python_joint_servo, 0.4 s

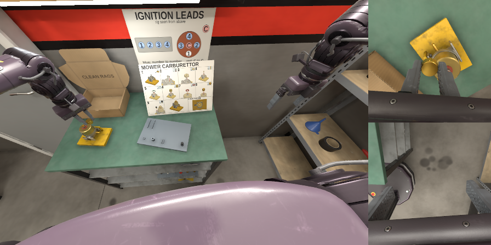R joints -2 127 -6 106 -70 33 111, 390 -473 267, 0 0 -100, 0 -100 0, 110. L joints 108 50 -118 76 -79 14 152, 550 375 156, 0 0 -100, -62 79 0, 25. Torso joints 791. Base. Camera 126 -13 632, 56 -11 -82, -18 -98 0
right.servo_j([-0.031, 2.217, -0.111, 1.857, -1.224, 0.577, 1.934])
right.gripper.move(0.110)
left.servo_j([1.878, 0.878, -2.051, 1.324, -1.379, 0.249, 2.660])
left.gripper.move(0.025)
torso.move(0.791)
base.move(0.000, 0.000, 0.000)

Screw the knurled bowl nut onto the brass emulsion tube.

right.servo_j([-0.031, 2.217, -0.111, 1.857, -1.223, 0.576, 1.935])
left.servo_j([1.899, 0.911, -2.111, 1.242, -1.366, 0.279, 2.577])
left.gripper.move(0.000)
